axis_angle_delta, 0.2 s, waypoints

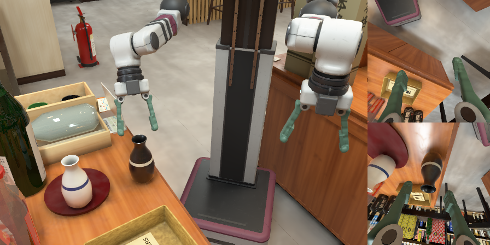R 412 -206 808, 43 27 -86, -53 85 0, 72. L 466 212 897, 0 0 -100, 0 100 0, 100. Camera 1074 118 1307, -80 -24 -55, -29 96 0

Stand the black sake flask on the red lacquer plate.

right position: 1.2 0.7 -2.2; rotation: -0.24 -0.66 -0.71 0.1; gripper: 3.2
left position: 0.1 0.0 0.0; rotation: -0.13 0.99 0.10 0.1
